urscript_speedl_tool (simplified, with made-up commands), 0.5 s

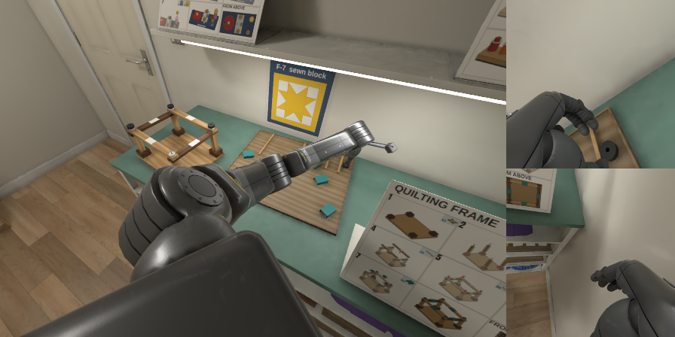R 429 415 -279, -25 97 -8, 92 26 30, 96, tips 15 -12 123, 21 106 124, 4 106 125, -13 107 122, -28 104 102. L 379 560 598, 4 100 8, -45 9 -89, 38, tips 15 -20 124, 24 -73 125, 6 -74 125, -10 -40 66, -22 -39 59. Base. Head 62 46. Camera 618, 0 72 70, 100 0 0

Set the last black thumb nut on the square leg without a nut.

right: speedl(in_tool([0.000, 0.000, 0.000, 0.00, 0.00, 0.00]), a=5)
right: rq_move(0)
right: set_thumb([0.000, 0.000, 0.000])
right: set_index([0.000, 0.000, 0.000])
right: set_middle([0.000, 0.000, 0.000])
right: set_ring([0.000, 0.000, 0.000])
right: set_little([0.000, 0.000, 0.000])
left: speedl(in_tool([0.003, 0.004, 0.057, 0.00, 0.00, 0.02]), a=5)
left: rq_move(153)
left: set_thumb([0.000, 0.000, 0.000])
left: set_index([0.000, 0.000, 0.000])
left: set_middle([0.000, 0.000, 0.000])
left: set_ring([0.000, 0.000, 0.000])
left: set_little([0.000, 0.000, 0.000])
set_base([0.000, 0.000, 0.000])
set_head([0.00, 0.00])
